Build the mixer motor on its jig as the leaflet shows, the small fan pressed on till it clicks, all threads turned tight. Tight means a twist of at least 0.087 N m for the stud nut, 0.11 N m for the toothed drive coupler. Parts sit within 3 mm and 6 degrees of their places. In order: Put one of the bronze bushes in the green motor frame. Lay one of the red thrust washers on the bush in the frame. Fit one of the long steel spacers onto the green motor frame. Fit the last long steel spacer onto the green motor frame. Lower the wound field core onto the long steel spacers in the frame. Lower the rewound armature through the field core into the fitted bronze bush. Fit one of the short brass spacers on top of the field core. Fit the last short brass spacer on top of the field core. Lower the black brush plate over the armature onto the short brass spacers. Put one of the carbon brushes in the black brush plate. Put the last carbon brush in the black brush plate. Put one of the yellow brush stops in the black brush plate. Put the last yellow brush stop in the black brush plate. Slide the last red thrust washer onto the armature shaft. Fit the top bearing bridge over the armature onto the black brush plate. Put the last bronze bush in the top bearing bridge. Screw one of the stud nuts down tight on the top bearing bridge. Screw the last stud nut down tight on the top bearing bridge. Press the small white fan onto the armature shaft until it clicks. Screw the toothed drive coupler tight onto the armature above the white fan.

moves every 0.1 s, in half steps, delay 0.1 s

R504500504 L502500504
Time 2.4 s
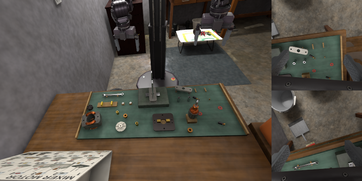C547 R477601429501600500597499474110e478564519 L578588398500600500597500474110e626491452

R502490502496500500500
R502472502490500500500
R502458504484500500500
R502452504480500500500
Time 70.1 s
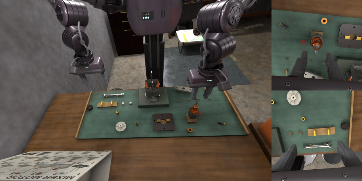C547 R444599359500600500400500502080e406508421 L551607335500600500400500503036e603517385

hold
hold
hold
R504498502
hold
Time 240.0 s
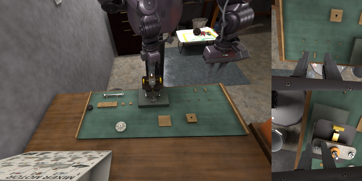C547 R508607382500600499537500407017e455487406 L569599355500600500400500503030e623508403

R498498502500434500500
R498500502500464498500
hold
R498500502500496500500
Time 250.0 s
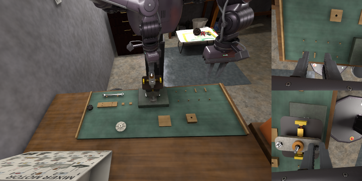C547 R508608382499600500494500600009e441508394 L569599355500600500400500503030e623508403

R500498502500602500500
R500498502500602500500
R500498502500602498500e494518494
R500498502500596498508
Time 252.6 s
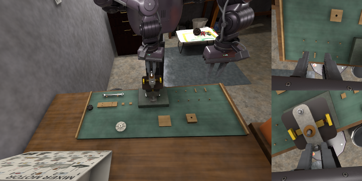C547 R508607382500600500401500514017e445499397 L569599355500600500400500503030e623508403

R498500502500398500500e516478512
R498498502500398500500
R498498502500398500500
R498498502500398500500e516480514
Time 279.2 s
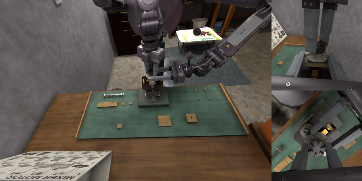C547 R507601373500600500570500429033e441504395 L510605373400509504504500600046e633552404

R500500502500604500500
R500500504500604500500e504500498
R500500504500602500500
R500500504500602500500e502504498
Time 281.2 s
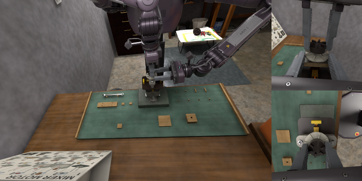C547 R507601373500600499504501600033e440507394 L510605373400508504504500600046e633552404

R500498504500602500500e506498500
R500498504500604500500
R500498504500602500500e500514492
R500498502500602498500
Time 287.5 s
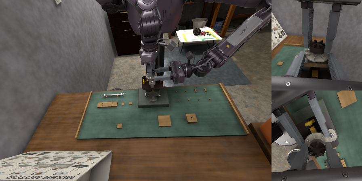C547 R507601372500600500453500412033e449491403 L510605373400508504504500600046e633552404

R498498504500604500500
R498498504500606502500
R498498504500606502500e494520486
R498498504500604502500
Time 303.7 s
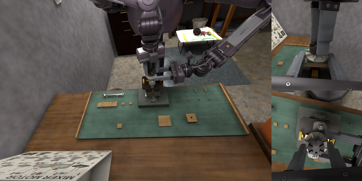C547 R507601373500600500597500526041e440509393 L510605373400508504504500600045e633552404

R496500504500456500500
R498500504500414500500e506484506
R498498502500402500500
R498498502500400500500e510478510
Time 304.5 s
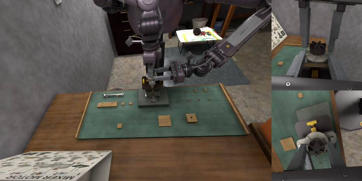C547 R507601373500600500511500599041e442503396 L510605373400508504504500600045e633552404

R498498502500400500500e514478510
R498498502500400500500
R498498502500400500500e514478512
R498500502500400500500
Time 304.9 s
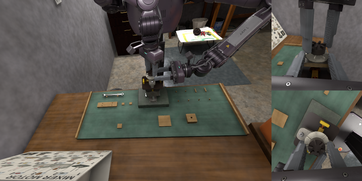C547 R507601373500600500431500572041e445496400 L510605373400508504504500600045e633552404

R498498502500402500500
R496498502500402500500e516478514
R498498502500400500500
R498498502500400500500
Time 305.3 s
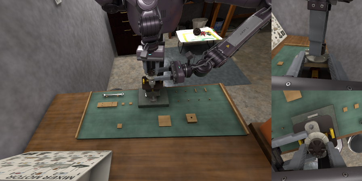C547 R507601373499600500400499504041e449491403 L510604373400508504504500600045e633552404

R498498504500400498500e520480516
R498500504500400498500
R498498502500402500500
R498498502500402500500
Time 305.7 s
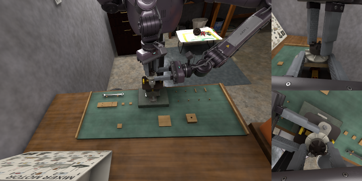C547 R507601373500600500426500433041e453487406 L510605373400508504504500600045e633552404

R498498502500400500500e512494506
R496498502500400500500e506500500
R496500502500402500500e502504496
R498500502500402500500
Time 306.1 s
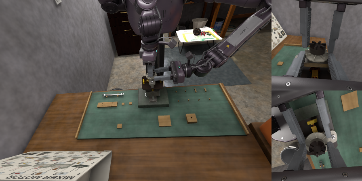C547 R507601373500600500493500400041e454485408 L510605373400508504504500600045e633552404

R498498502500400500500e504502498
R498498502500400500500
R498500502502400500500e502504496
R498498504500406500487
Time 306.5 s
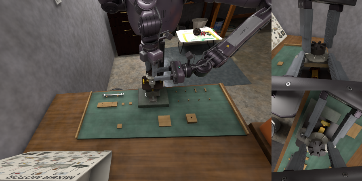C547 R507601373500600500558500418041e455485408 L510604373400508504504500600045e633552404

R498498502500434498500
R498498502500464500500
R498500502500486500500
hold
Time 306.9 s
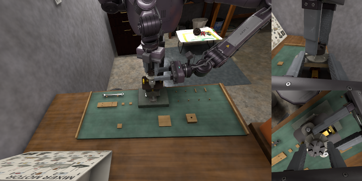C547 R507601373500600500587500450040e456484409 L510604373400508504504500600045e633552404

hold
R498498502500500500500
R498498502500500500494
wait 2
R498498502500544500500
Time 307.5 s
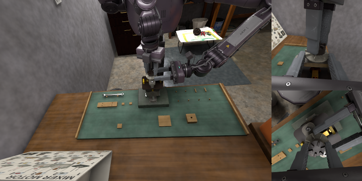C547 R507601373500600500587500450033e456484409 L510605372400508503504500600045e633552404

R498498502500588500500
R498498502500600500500
R498498502500602500500
R498498502500602500500
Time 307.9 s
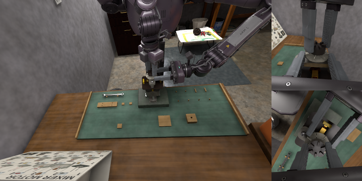C547 R507601373500600500541500409033e451489405 L510605372400508504504500600045e633552404

R498498504500602500500e488518484
R498498504498602500500
R498498504500602502500
R498498504500602500500
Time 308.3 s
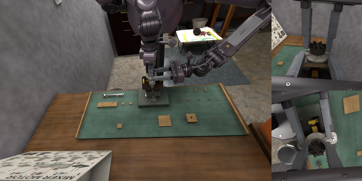C547 R507601373500600500473500404033e448492403 L510604373400508504504500600045e633552404

R498498504500602500500
R498498504500602500500e492522486
R498498504500602500500
R498498504500602500500
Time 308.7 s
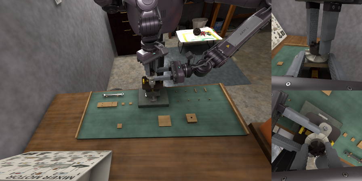C547 R507601372500600500408500461033e443498399 L510604373400508504504500600046e633552404

R498498504500602502500e496520486
R498498504500602502500
R498498504500602502500
R498498504500602500500e498520488
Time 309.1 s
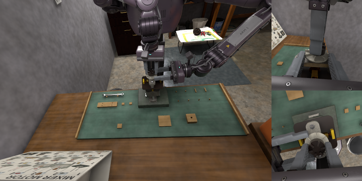C547 R507601373500600499404501528033e442502397 L510604373400508504504500600046e633552404

R498498504502602500500
R498498504502600502500
R498498504502600502500e502518490
R500498504502602500500e506498500
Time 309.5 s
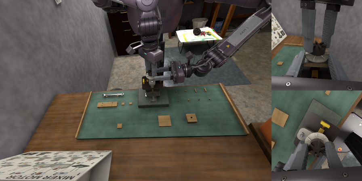C547 R507601372500600499461501592033e439508394 L510605373400508504504500600046e633552404

R500498504500604500500
R500498504500604500500e502512494
R500498502502604498500e504498500
R500498502500600498500 L492498502500498500500
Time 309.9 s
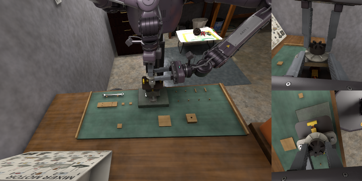C547 R507601373499600499529501596033e440508394 L510605373400508504504500600045e633552404

R500498504500564498500e502504498
R498498504500522498500 L484498508
hold
hold
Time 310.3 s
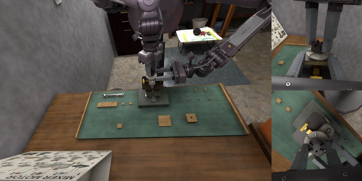C547 R507601372500600500569500572033e440507394 L511605372400508504504500600045e634552405

R496498504500500500500 L496498502
L498498502
hold
hold
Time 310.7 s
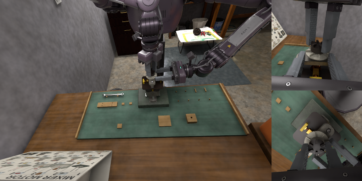C547 R507601372500600500570500572033e440508394 L511605372400508504504500600045e634552405

hold
R494498504500520500500
R494498504500538500500
R496498504500526502500
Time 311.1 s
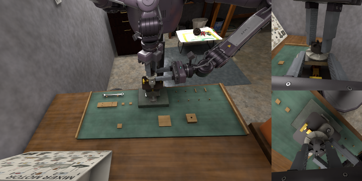C547 R507601372500600500574500567033e439508394 L511605372400508503504500600045e634552405

hold
hold
R496498504498502500500
hold
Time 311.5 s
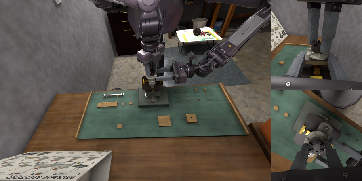C547 R507601372500600500581500559033e439509394 L511605372400508503503500600045e634552405

hold
R496498504500500500510 L494498504500500500517
R496498504500500500509
L494498504
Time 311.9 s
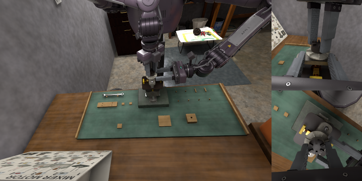C547 R507601372500600500581500558033e439509394 L511605372400508504504500600045e634552405

hold
hold
hold
R498496500 L504500500
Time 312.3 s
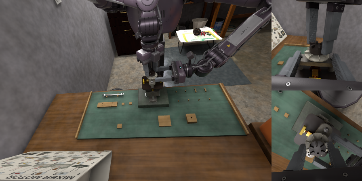C547 R507601373500600499581500558042e439509394 L510604372400508504504500600062e633552405

R494476502e500482510 L524496502
R486454502e494456526 L548490503
R458444505e470456538 L570478505
R430444505e447460553 L584470503
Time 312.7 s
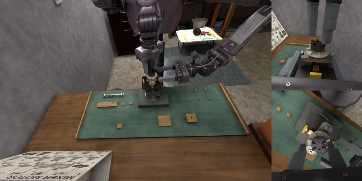C547 R504594372500600499581501558042e436502399 L518603372400508503504500600062e639548412

R414448505e441464561 L584466501
R412450503e441476559 L578464501
R416454501e451478559 L562470501
R424460503e463476558 L544480499
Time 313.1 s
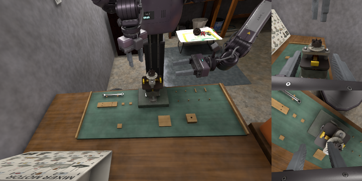C547 R486583373500600499581500558042e422495414 L537596372400508503503500600062e646544427

R440468503e475486542 L522490500
R458478503 L506496502
R478488500
hold
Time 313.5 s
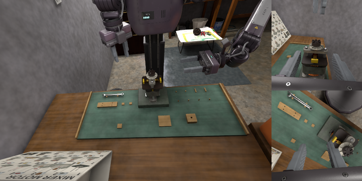C547 R475577374500600499581500558042e417493421 L541594371400508504504500600062e647544429

hold
hold
hold
R498500504
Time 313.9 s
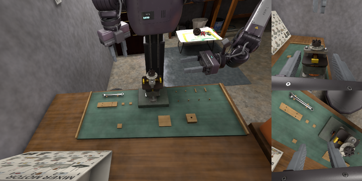C547 R475577373500600499581500558042e417493421 L541594371400508504504500600062e647544429

L496498502
hold
L496498504
L498498504
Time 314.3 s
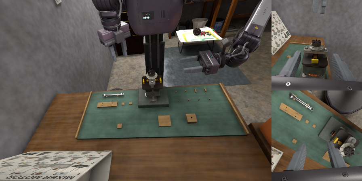C547 R475577373500600499581500558042e417493421 L541594371400508504504500600062e647544429

hold
hold
hold
hold
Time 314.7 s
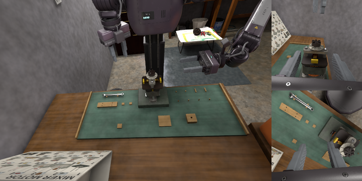C547 R475577373500600499581500558042e417493421 L541594371400508504504500600062e647544429

hold
hold
hold
hold
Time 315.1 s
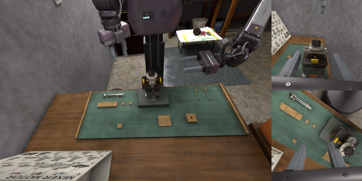C547 R475577373500600499581500558042e417493421 L541594371400508504504500600062e647544429

done
